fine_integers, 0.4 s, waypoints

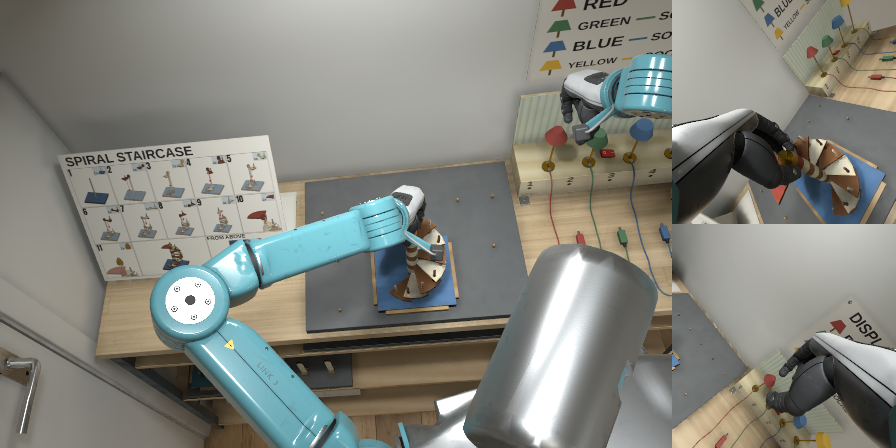R 500 -212 1142, 0 0 -100, 100 0 0, 16, tips 15 25 124, 15 69 125, 7 44 74. L 479 69 1006, -1 1 -100, -86 51 1, 22, tips 15 -28 125, 24 -64 125, 6 -66 126. Base. Camera -28 191 1953, 51 0 -86, -24 -96 -14
49992,-21240,114206,-22255,-22162,-36,1626,1534,2516,12394,1510,6921,12515,663,4361,7445,47878,6925,100603,15531,-27276,-123,2192,1522,-2820,12475,2411,-6430,12511,601,-6594,12578,0,0,0

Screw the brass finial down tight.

50012,-21228,114218,-22253,-22161,-38,1600,1551,2549,12395,1504,6846,12509,657,4329,7401,48004,6859,100657,25669,-18079,-162,2252,1536,-2803,12478,2402,-6491,12504,600,-6623,12575,10,2,0
